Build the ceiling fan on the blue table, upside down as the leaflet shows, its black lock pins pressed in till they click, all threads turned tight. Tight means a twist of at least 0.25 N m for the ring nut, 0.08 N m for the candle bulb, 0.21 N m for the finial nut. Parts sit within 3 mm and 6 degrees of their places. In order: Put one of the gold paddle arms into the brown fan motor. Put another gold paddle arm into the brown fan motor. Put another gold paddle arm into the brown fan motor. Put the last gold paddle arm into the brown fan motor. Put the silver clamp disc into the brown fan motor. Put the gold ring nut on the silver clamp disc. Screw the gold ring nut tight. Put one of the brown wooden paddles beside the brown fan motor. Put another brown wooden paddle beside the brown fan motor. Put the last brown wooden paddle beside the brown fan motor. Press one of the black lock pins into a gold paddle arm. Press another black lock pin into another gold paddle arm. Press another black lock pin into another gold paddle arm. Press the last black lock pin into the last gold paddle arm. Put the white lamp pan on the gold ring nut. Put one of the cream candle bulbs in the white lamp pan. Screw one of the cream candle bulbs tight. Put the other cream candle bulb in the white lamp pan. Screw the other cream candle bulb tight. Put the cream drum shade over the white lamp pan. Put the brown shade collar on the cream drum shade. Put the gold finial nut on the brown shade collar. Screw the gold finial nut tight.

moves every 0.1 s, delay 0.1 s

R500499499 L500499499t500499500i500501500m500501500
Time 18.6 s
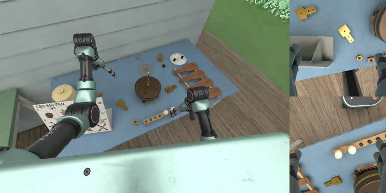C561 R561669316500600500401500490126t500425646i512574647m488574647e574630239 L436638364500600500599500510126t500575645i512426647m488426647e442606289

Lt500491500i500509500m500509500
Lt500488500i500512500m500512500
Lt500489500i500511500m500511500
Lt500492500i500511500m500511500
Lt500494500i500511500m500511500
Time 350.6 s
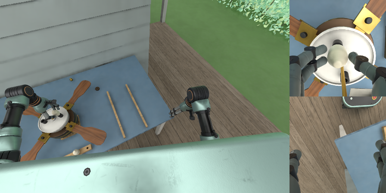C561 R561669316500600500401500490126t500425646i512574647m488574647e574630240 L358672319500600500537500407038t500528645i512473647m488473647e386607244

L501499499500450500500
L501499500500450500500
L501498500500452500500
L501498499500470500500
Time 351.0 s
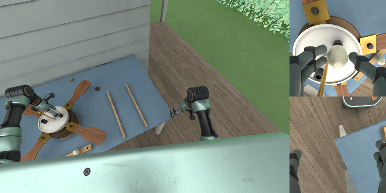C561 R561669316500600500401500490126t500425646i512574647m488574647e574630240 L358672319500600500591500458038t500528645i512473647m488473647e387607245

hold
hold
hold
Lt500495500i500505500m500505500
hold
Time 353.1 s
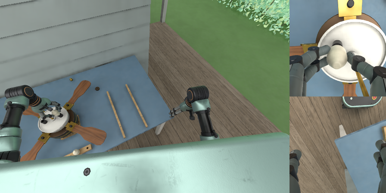C561 R561669316500600500401500490126t500425646i512574647m488574647e574630240 L357672319500600500444500417026t500522645i512480646m488479646e386606245

hold
L501498499
Lt500489497i500508498m500508498
Lt500496499i500503499m500503499
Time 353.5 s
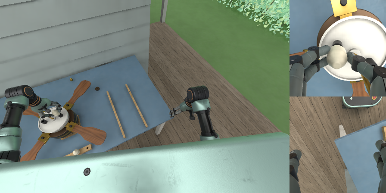C561 R561669316500600500401500490126t500425646i512574647m488574647e575630240 L358673319500600500441500419026t500522645i512479646m488479646e386606245

Lt500501500i500499500m500499500
L501499499500498500500t500502500i500498500m500498500
L501499499500494500500t500503500i500497500m500497500
L501499499500478500500t500504500i500496500m500496500
L501499499500460500500m500497500
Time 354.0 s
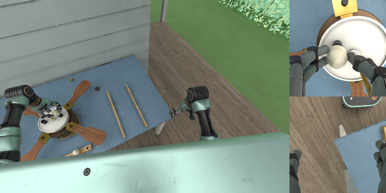C561 R561669316500600500401500490126t500425646i512574647m488574647e574630240 L357673319500600500448500415032t500525645i512477646m488476646e386607245

L502498499500451500500i500497500m500498500
L502498499500449500500t500501500m500499500
L501499499500449500500t500501500m500499500
L501499499500449500500
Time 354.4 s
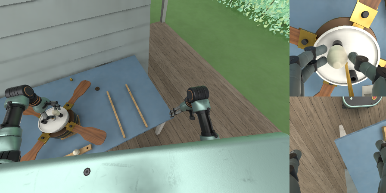C561 R561669316500600500401500490126t500425646i512574647m488574647e574630240 L358672319500600500518500402037t500528645i512473646m488474646e386607245

L501499499500449500500m500499500
L502498499500450500500
L502498499500450500500
L501499499500452501500
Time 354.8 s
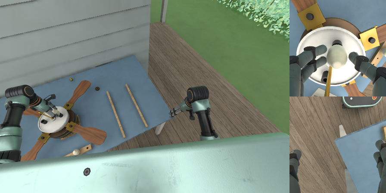C561 R561669316500600500401500490126t500425646i512574647m488574647e574630240 L358672319500600500581500442039t500528645i512473646m488473646e386607245

L501499499500471501500
L501499500501489500500
hold
L500499498500500500500
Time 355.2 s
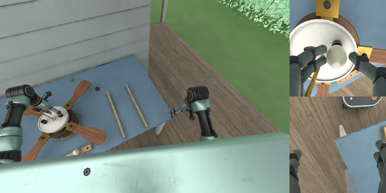C561 R561669316500600500401500490126t500425646i512574647m488574647e574630240 L358673319500600500597500474039t500528645i512473646m488473646e386607245

Lt500496500i500504500m500504500
L501498499t500495500i500505500m500505500
L501498499500501500500i500505500
Lt500495500i500505500m500505500
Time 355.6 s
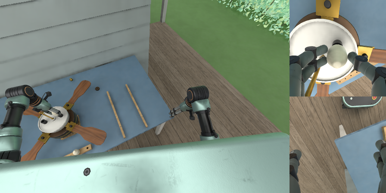C561 R561669316500600500401500490126t500425646i512574647m488574647e574630240 L358672319500600500596500474031t500525645i512477646m488476646e386607245

L501498499500501500500t500495500i500505500m500505500
L501498499500502500500t500495499i500504499m500503499
L501499499500505500500t500490496i500508497m500507497
L501499499500522500500t500485494i500511496m500510496
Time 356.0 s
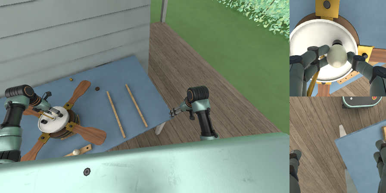C561 R561669316500600500401500490126t500425646i512574647m488574647e574630240 L358672319500600500596500471027t500523646i512478647m488479647e386607245

L501499499500540500500
L501499498500550500500t500485495i500513496m500511497
L501498498500552500500
L500498499500552500500
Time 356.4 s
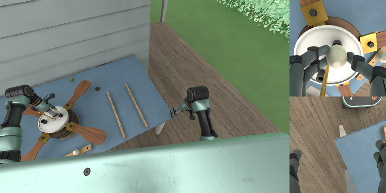C561 R561669316500600500401500490126t500425646i512574647m488574647e575630240 L358673319500600500563500423025t500521645i512479646m488480646e386607245

L500499499500551500500
L501499499500550500500
L500499499500550500500
L500499499500550500500
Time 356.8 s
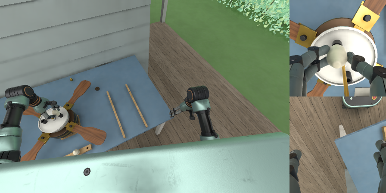C561 R561669316500600500401500490126t500425646i512574647m488574647e574630240 L358673319500600500492500400025t500522645i512479646m488480646e386607245

L500499499500547500500
L501499499500530500500
hold
hold
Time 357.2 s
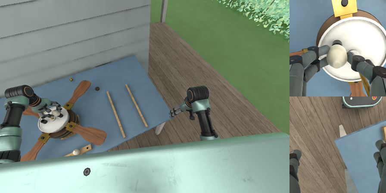C561 R561669316500600500401500490126t500425646i512574647m488574647e574630240 L357673319500600500441500419025t500522645i512479646m488480646e386607245

hold
Lt500492498i500506499m500505499
L501498499500499500500t500499500i500501500m500501500
L501498499500498500500t500501500i500499500m500499500
L501499499500495501500t500503500i500497500m500497500
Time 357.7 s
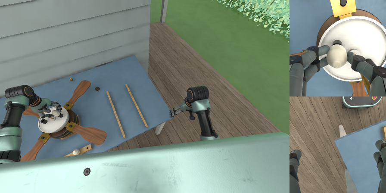C561 R561669316500600500401500490126t500425646i512574647m488574647e574630240 L357673319500600500442500419028t500523646i512478647m488479646e386607245

L501499499500478501500t500503500i500496500m500496500
L501499499500459500500t500504500i500496500m500495500
L501499499501450500500
L501499499501449500500
